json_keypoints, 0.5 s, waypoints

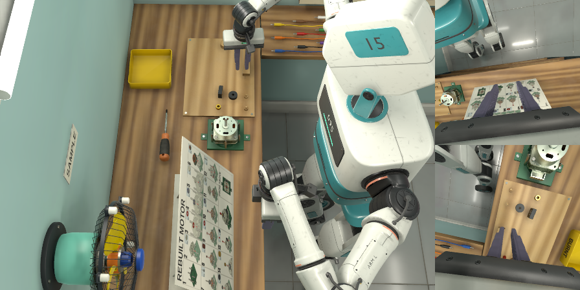R 294 -438 88, 0 0 -100, 100 -7 0, 20. L 339 177 283, 0 0 -100, 16 99 0, 51. Base. Camera 526 628 1578, -6 -46 -89, -99 14 -1
{"right": {"points": [294.3, -438.4, 208.2, 274.2, -436.8, 88.3, 313.9, -439.7, 88.2]}, "left": {"points": [338.8, 177.0, 402.9, 344.6, 211.6, 282.8, 332.9, 141.7, 283.0]}, "base": [0.0, 0.0, 0.000]}

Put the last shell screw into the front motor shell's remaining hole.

{"right": {"points": [262.0, -567.7, 190.0, 244.3, -577.7, 70.1, 279.0, -557.9, 70.0]}, "left": {"points": [338.9, 176.8, 403.1, 344.7, 211.5, 283.1, 333.1, 141.6, 283.2]}, "base": [-0.1, 0.0, 0.000]}
